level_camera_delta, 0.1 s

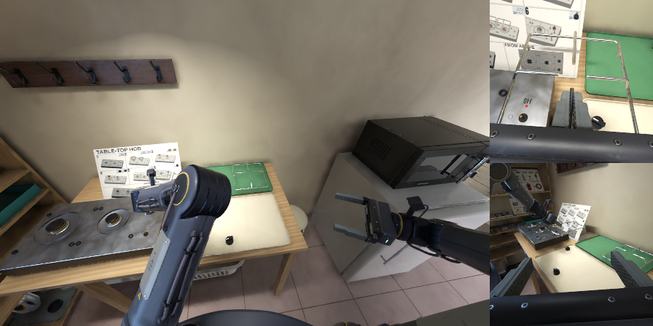R 283 413 300, -90 12 43, 43 -3 90, 110. L -345 553 504, -13 66 74, 99 0 17, 5. Base. Camera 727, 0 61 79, 100 0 0

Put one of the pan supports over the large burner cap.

R500499500500500500500 L447500482500500500495 B500500500
